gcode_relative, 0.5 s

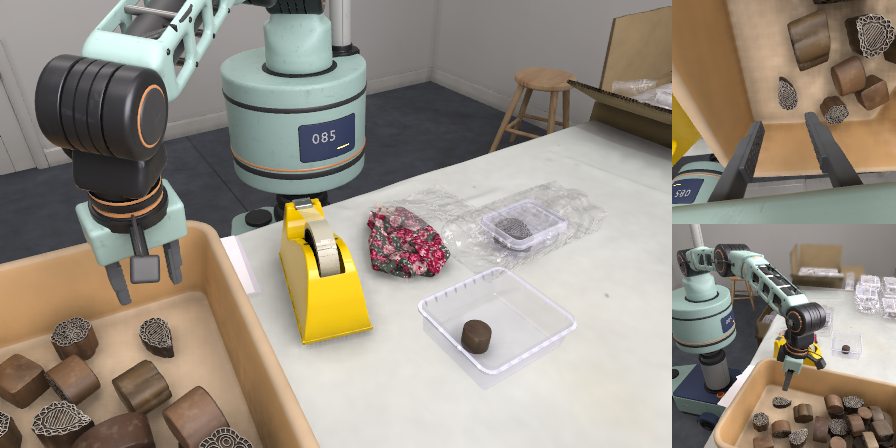R 590 -476 104, -21 -2 -98, 9 -100 0, 46. Camera 1055 -504 473, -71 41 -57, 51 86 -1

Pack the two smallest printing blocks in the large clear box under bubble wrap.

G91 G1 X-6.6 Y-6.9 Z-10.4 A0.0 B0.0 C-0.4 S46.5
